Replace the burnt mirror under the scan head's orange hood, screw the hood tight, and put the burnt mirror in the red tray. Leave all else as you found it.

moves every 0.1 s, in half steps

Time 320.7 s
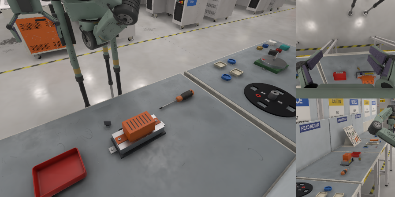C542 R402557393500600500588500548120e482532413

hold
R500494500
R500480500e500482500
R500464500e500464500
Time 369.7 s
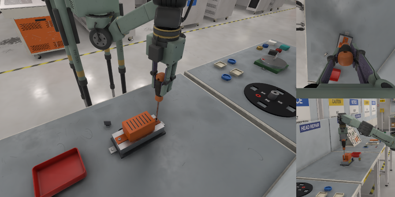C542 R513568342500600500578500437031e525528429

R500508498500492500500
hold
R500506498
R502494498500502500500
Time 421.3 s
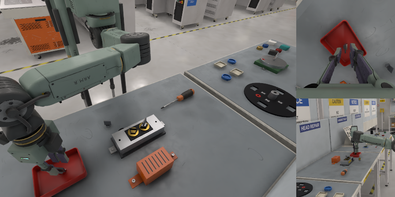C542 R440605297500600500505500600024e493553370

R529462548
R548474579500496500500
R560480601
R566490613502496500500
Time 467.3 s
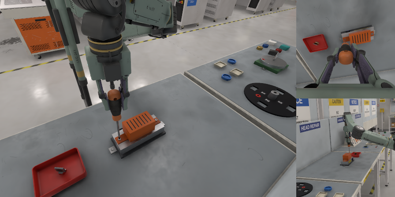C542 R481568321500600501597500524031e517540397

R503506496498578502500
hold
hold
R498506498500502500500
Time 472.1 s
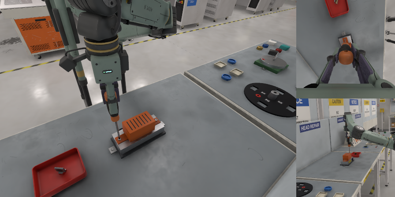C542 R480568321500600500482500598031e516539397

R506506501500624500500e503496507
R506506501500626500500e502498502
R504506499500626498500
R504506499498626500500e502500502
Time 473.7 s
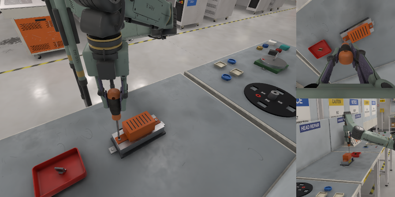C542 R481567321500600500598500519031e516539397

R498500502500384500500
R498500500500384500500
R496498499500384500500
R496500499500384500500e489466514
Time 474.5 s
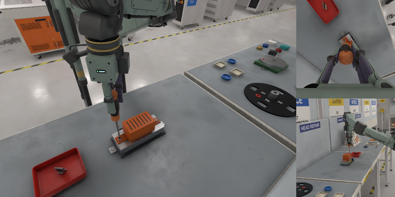C542 R480568321500600500505500600031e514530401

R504506501500564500500
R504506501500582500500
R504506499498588498500
R502506498498590498500
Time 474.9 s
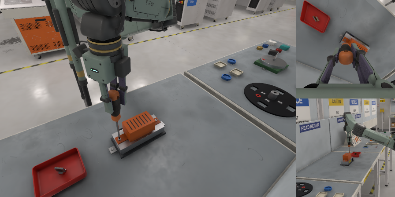C542 R481568321499600500549500587031e516534400

R502506498498588500500
R502506498498562500500
hold
hold
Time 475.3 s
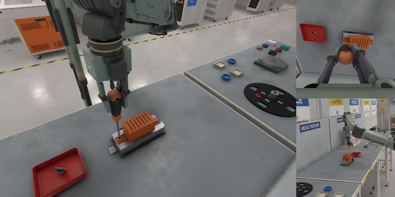C542 R481568321500600500578500563031e517537399

hold
R500492498500508500500
R503480496500502500500
R508476489500486498500
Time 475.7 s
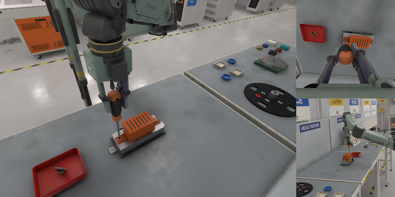C542 R481568321499600501578500563031e516537398

R517472485498464498500
R528482479498434498500
R539494477498414500500
R542494482500398500500
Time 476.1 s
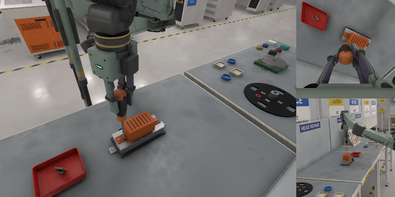C542 R487564317500600500547500588031e514533398

R540492491500394500500
R541492498500392498500
R542494502500394498500e498474520
R540494506500394500500e498472522
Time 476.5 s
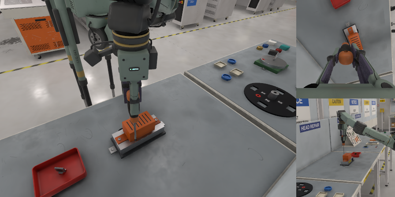C542 R495562316500600500474500597031e513529400

R537494509498394500500e505488517
R534496513500394500500e511502516
R534498515500394500500e510496520
R533496517500394500500e511498518
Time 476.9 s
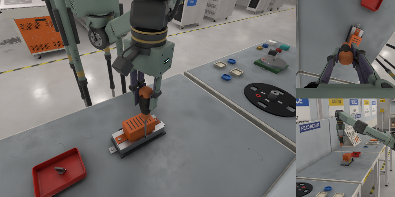C542 R502562318500600500415500552031e514527404

R533496521500394498500e513502519
R532498523502392500500
R530498524500392500500e514500523
R528498526500392500500e513498527
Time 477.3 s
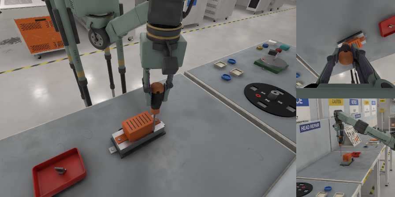C542 R509561323500600500402500479031e517527409

R525498527500394500500e513496529
R523500531502392500500e515500529
R518500534502394500500e514498533
R515502538502392500500e518504534
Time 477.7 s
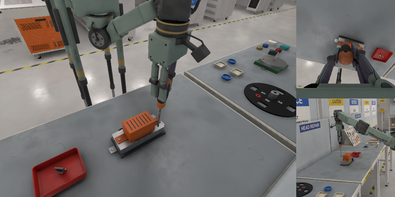C542 R514561329500600500443500418031e520526415

R511502539500394498500e515500540
R504504542500396498500e517506540
R498504544500404500500e514502541
R493504537502426502500e509496538
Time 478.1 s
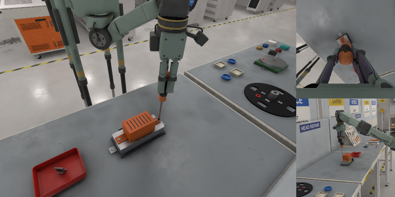C542 R515562337501600500512499401031e523527424

R490504529502448502500e506498523
R493502515502472500500e504504511
R499502506e503506505
R500500500500498500500e502502500
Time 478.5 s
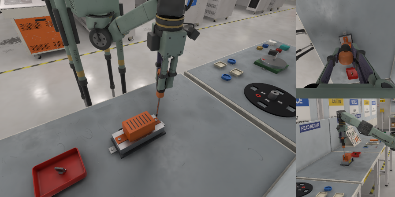C542 R514563341500600500535500406031e524527427

hold
hold
R500510498
R499522496
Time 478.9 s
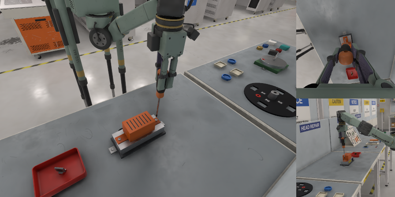C542 R513563341500600500536500407031e524527427

R499526496
R498522498
R500514500
hold
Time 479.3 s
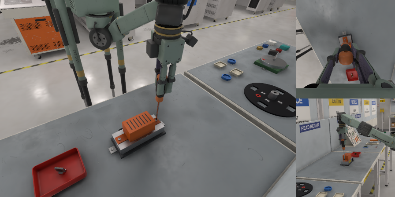C542 R513567341500600500535500406031e525529427

hold
R500508498500548500500
R498506498500598500500
R498506498500622502500
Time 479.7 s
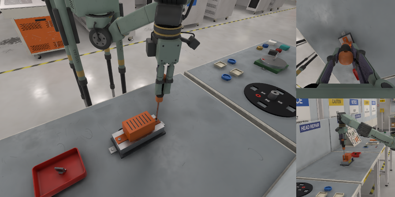C542 R513567340501600500504500400031e526531426

R498506498500624502500
R496508499500624502500
R496508499500626500500e508526491
R496506501500626502500e505514497
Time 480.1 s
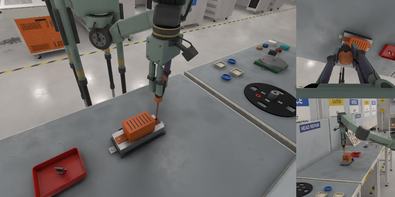C542 R512567340501600500426501432031e528537423

R498506502500626502500e501502504
R498506502500626502500e503502507
R498506502500624502500e504506501
R499506504500624502500e504504503
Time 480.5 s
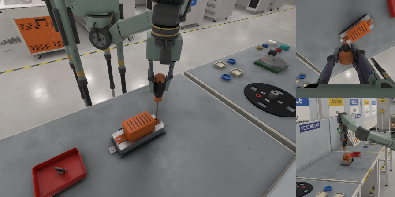C542 R512567341500600500401500514031e528538424

R499506504500626502500
R501506504500626502500e501502504
R502506502502628500500
R502506502500626500500e499494506
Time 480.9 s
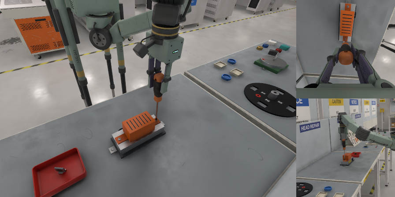C542 R512567342500600500447500585031e529538424

R502506502500626500500
R504506503500626502500e501496506
R504506501502626500500e502502500
R504506499502624500500e499494504
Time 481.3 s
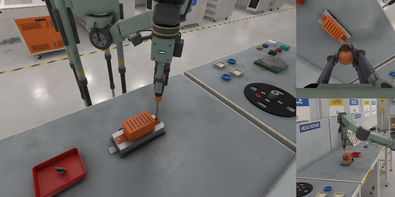C542 R512567342500600500532500595031e529538425

R504506499500626500500e500502500
R504506499500624500500
R504506499500616500500e502504500
R503506496500576500500
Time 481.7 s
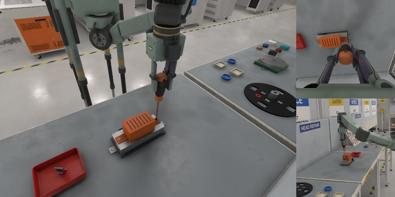C542 R513567342500600500593500537031e529539425

R500506498500532500500
hold
hold
R502496500
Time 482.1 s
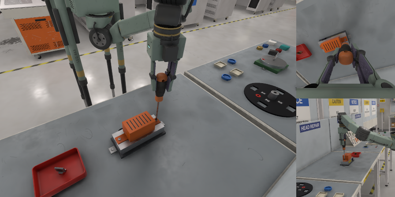C542 R513567342500600500597500524031e529538425

R502490500500492500500
R500488500500452500500e490476508
R496492501500408500500e487464514
R496496501500382500500e484460517
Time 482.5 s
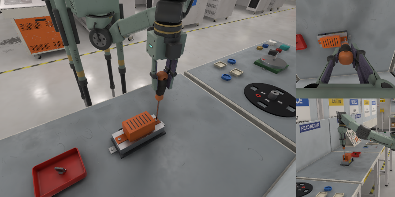C542 R513566342500600500585500553031e527534426

R496500501500376500500
R498500500500376500500e490474510
R496498499500376500500e495488503
R496500497500376500500e500502498
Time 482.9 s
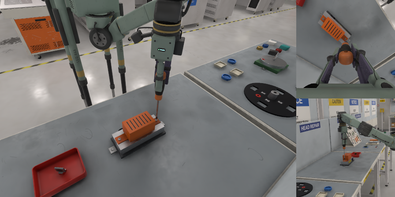C542 R512565342500600500514500599031e525529428

R496502497500378500500e498498498
R499500496500376500500e498500498
R498498498500374500500e496494497
R499500496500376500500e501506494
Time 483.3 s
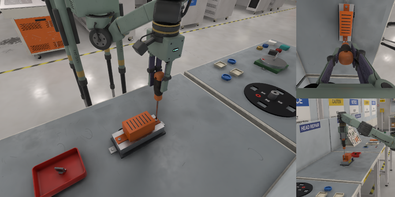C542 R512566341500600500433500575031e525528427

R501498496500378500500e498496498
R501500496500378500500e501502496
R502498498500378498500e500500498
R502500498500376500500e501504496
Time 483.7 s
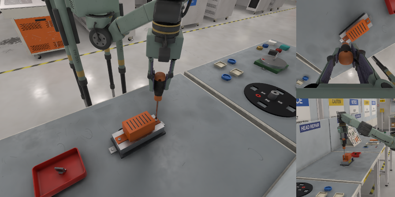C542 R512566341500600500400500498031e525529427

R504500499500376500500e498496500
R504500499500374500500e500500500
R504500499500376500500e498496500
R502500500500378500500e500500500
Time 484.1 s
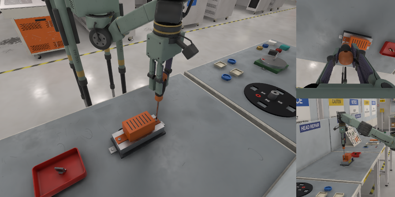C542 R513566340500600500438500422031e525528427

R504500501500378500500e502504498
R504500503500378500500e502500500
R504504503502384500500e500498502
R502510502502424500500e504508501
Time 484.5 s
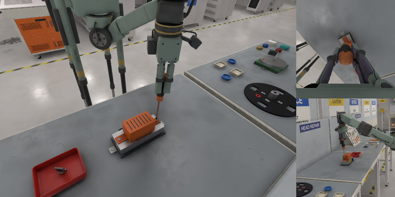C542 R513566341500600500517500401031e525528427

R500514500500476500500e511524496
R498512498500544500500e514532490
R496506497500594500500e510526490
R496506497500620500500
